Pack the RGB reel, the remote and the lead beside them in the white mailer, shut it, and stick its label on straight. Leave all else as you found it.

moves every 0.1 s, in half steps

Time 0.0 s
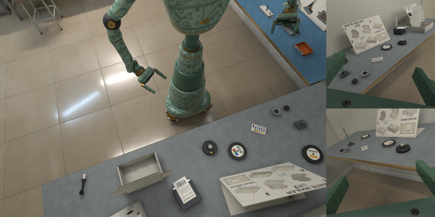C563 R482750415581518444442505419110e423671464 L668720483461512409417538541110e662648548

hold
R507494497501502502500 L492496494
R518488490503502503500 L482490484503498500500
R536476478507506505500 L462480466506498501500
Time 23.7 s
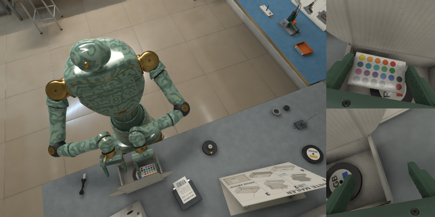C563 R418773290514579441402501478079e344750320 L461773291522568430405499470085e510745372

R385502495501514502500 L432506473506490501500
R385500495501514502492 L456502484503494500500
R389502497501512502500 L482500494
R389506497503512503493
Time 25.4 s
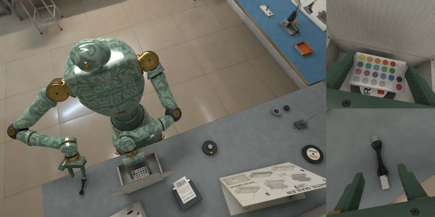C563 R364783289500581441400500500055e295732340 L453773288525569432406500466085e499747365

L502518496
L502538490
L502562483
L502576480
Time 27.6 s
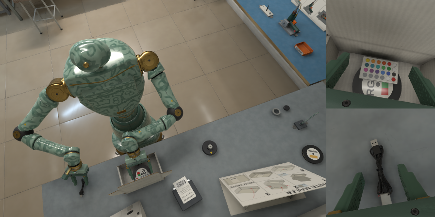C563 R365796279501581442400500499055e298738339 L455775290522569431405500470092e501747367

R501520486 L556442563500522500500
R501512492 L568466568500526500495
R501506494 L577474566500530500500
R500504497 L580476561500532500491
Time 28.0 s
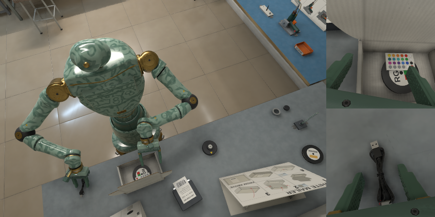C563 R365798277501581442400500499055e300740339 L470767303508569428401500489078e522741380

R499502498 L585470541502540499500
R499500498500500500460 L586464517502548499492
R500498500500500500460 L582460487501552502500
R500498500500500500460 L572460468500548503497
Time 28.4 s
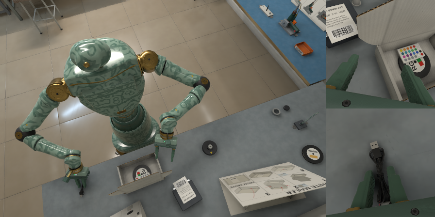C563 R365798277501581441400500499017e300740339 L487760305484569430403500523067e538728399

R500500500500500500478 L555464463497538503500
L534476472497524503500
L517488486498512501500
hold
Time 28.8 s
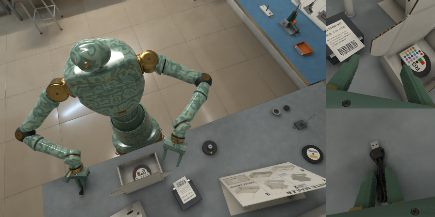C563 R365799277501581441400500499016e300740339 L493756300472568432407500538067e540723401

hold
hold
R500486500
R504466502
R520442502500496500500
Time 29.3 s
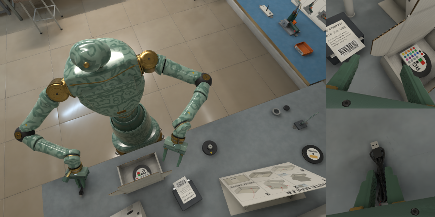C563 R365796277501581441400500499016e299739338 L493756300472568432407500538067e541723401

R541428506500492500500
R569434508500486500500
R590448509500482500500
R600458512500480500500
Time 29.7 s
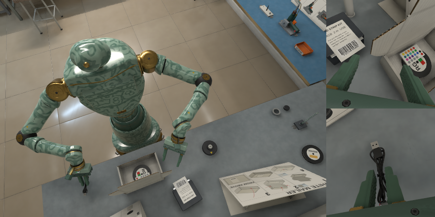C563 R378783278506581442401500489016e306739332 L493756300473568432407500538067e541723401

R604462513500478500500
R605468515499474498500
R609474517499470498500
R609480520499464498500
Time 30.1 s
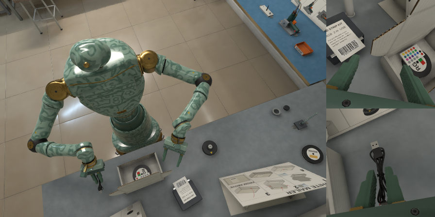C563 R400776281517581444404500471016e321744324 L493756300473568432407500538067e540723401

R610484524500460500500
R611490526502456499500
R610498527502452499500
R611502531500448497500
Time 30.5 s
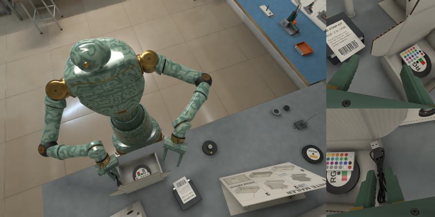C563 R424774286533581452418500443016e335745319 L493756300473568432407500538067e540723401

R608502531499448498500e563510492
R605502531499450498500
R598502529500454497500
R575502522500464497500
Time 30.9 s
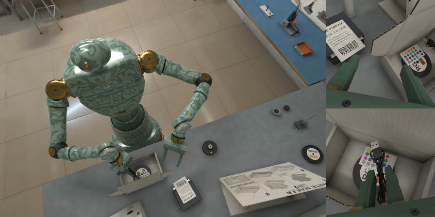C563 R446774291548581466443500418016e349746317 L493756300473568432407500538067e541723401

R548502515502476499500
R522500508500488500500
hold
hold
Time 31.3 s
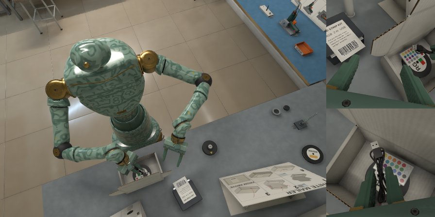C563 R453775293552581472453500412016e354745317 L493756300472568432407500538067e541723401

hold
R498516501
R500536500
R501556502
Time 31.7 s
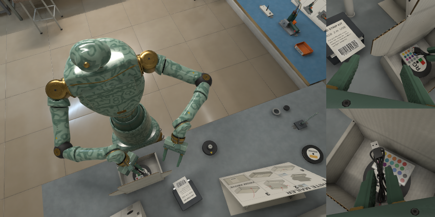C563 R453780293552581472453500412016e353747318 L493756300472568432407500538067e541723401

R501566502
R500556500
R498538501
R498522501
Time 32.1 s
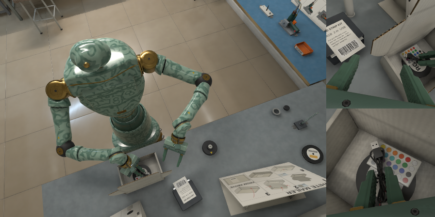C563 R453790293552581472453500412016e353752321 L493756300472568432407500538067e541723401

R498514501
R500508500
R500504500500498500524
R498502501
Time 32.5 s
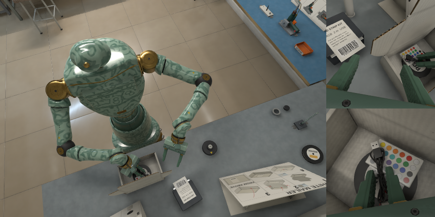C563 R453792293552581473453500412034e353753321 L493756300472568432407500538067e541723401

hold
hold
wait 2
R497482503e497500503
R491464505
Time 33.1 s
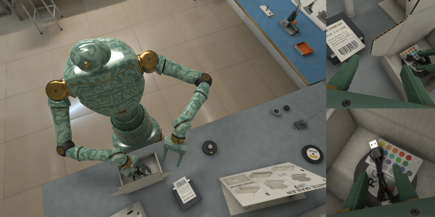C563 R453791293552581473453500412040e353753321 L493756300472568432407500538067e541723401

R479436506
R465416505
R448408493499500498500
R432416483500500497504
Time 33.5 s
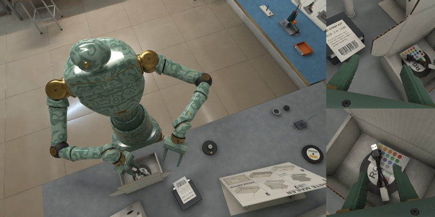C563 R446776294552580472453500412040e346746318 L493756300472568432407500538067e540723401

R420428472500500497500
R413438463499500498500
R410444460497500497500
R411448457499500496515e420470513
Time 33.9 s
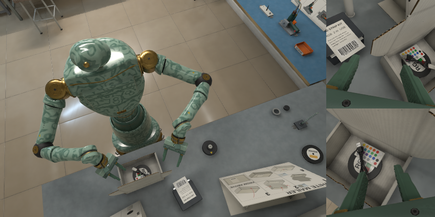C563 R428762287554579471453500412044e329737317 L493756300472568432407500538067e540723401

R420458444496500488500
R436470434492500484509
R461488439490500482500
R483500454492500484500
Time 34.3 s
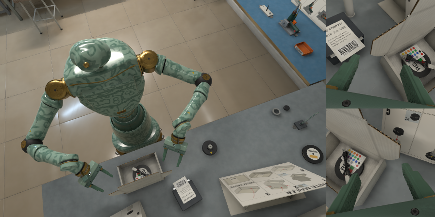C563 R415756275562572468453500412068e317736322 L493756300472568432407500538067e540723401

R495504475
hold
hold
hold
hold
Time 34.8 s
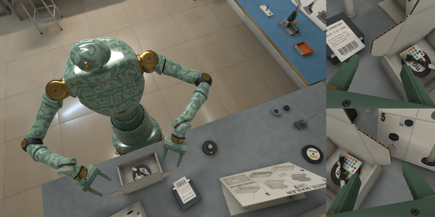C563 R414756272564568466453500412068e316737323 L493756300472568432407500538067e540723401

hold
R501500502
hold
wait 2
R515506493 L493504485
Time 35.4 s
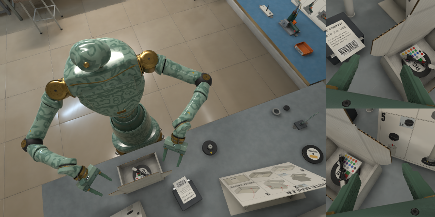C563 R414757272564569466453500412068e316737323 L493756300472568432407500538067e540723401

R531516485499500498495 L486512470500500500496
R549528475 L479522452
R557534472500498500500 L476526442
R552528476 L476522448
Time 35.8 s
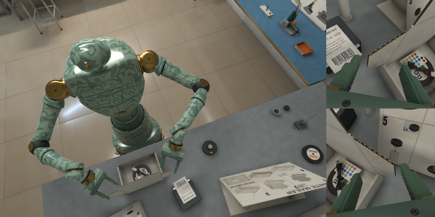C563 R423762267565568467454501411063e326741320 L489761291472568433407500538063e536726392

R539520481498500501489 L481514461499500498488
R523508494 L486506483
R509502505499502498495 L490500498497498500496
R499500508499506498500 L495500507500494500500
